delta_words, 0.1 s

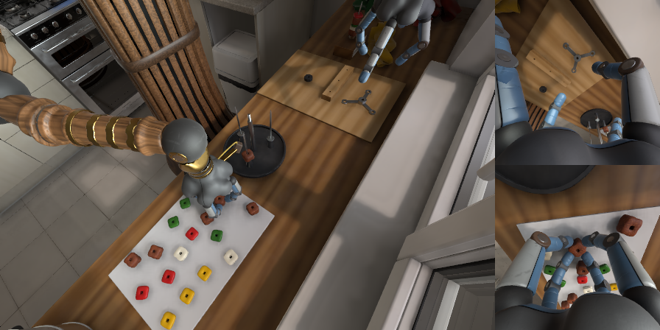R -152 603 250, 0 100 0, 0 0 -100, 30, tips 0 -25 179, 25 0 179, 0 25 179, -24 0 179. L 344 439 609, 0 100 0, 80 0 -60, 81, tips 0 51 179, 143 0 160, 0 -50 179, -144 0 160. Camera 637, -10 86 51, 99 11 0

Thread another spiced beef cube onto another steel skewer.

R up 1 close 18t500507497i491500495m500491495r510500495 L open 1t500500500i504500496m500500500r497500497
